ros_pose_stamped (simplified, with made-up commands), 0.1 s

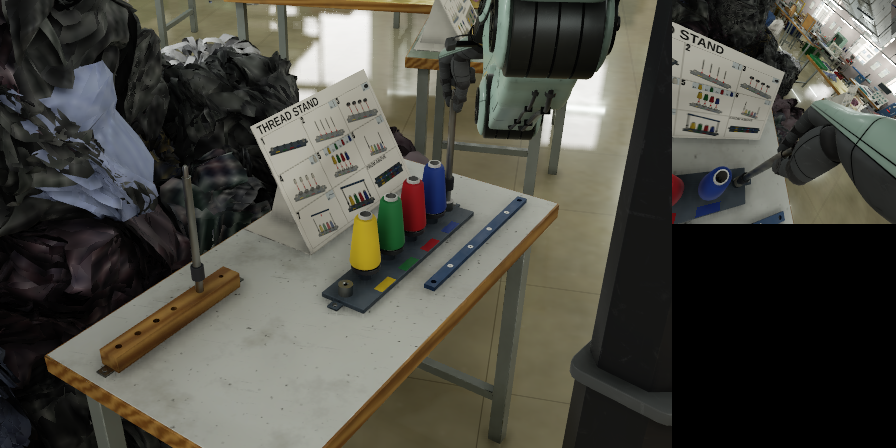R 603 -578 1039, 1 -1 -100, 90 -44 1, 3, tips 19 40 149, 22 69 150, 8 54 84, -14 50 75. Camera -336 761 1695, 60 -62 -51, -72 -69 -1
pose: {position: {x: 0.6033, y: -0.5783, z: 1.0387}, orientation: {x: 0.850, y: 0.527, z: 0.002, w: 0.006}}
gripper: {position: 0.0026}
thumb: {thumb_x: 0.0192, thumb_y: 0.0398, thumb_z: 0.1486}
index: {index_x: 0.0217, index_y: 0.0689, index_z: 0.1497}
middle: {middle_x: 0.0082, middle_y: 0.0541, middle_z: 0.0838}
ring: {ring_x: -0.0142, ring_y: 0.0503, ring_z: 0.0751}

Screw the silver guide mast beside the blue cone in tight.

pose: {position: {x: 0.6032, y: -0.5778, z: 1.0392}, orientation: {x: 0.850, y: 0.527, z: 0.002, w: 0.006}}
gripper: {position: 0.0045}
thumb: {thumb_x: 0.0222, thumb_y: 0.0378, thumb_z: 0.1486}
index: {index_x: 0.0217, index_y: 0.0719, index_z: 0.1497}
middle: {middle_x: 0.0082, middle_y: 0.0540, middle_z: 0.0830}
ring: {ring_x: -0.0142, ring_y: 0.0502, ring_z: 0.0743}
